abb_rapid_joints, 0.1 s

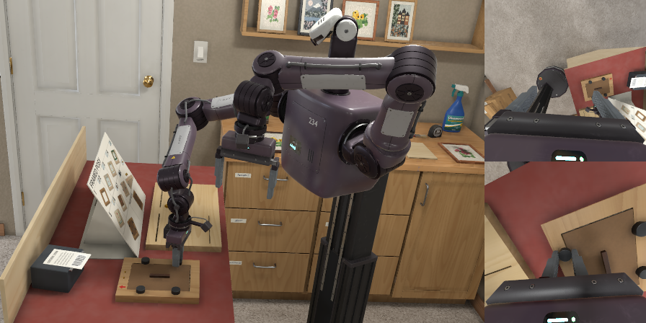R joints 65 42 -97 96 -68 -21 1, 417 -177 37, 0 0 -100, 65 76 0, 25. L joints 160 30 -136 111 -70 52 -160, 422 182 470, 0 0 -100, 70 -71 0, 110. Torso joints 873. Base. Camera 985 1108 1020, -47 -78 -41, -88 47 9
T_ROB_R: MoveAbsJ [65.4,42.1,-96.9,96.2,-67.9,-20.7,1.5], vmax, fine, tool0;
T_ROB_R: g_MoveTo 24.8;
T_ROB_L: MoveAbsJ [160.3,30.3,-135.9,111.2,-69.9,52.2,-159.7], vmax, fine, tool0;
T_ROB_L: g_MoveTo 110.0;
Set_torso [873.3];
Set_base [0.0,0.0,0.0];

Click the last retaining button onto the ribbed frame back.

T_ROB_R: MoveAbsJ [65.0,41.9,-97.1,95.5,-67.3,-20.7,1.0], vmax, fine, tool0;
T_ROB_R: g_MoveTo 41.8;
T_ROB_L: MoveAbsJ [160.1,30.1,-136.0,110.7,-69.9,52.3,-159.9], vmax, fine, tool0;
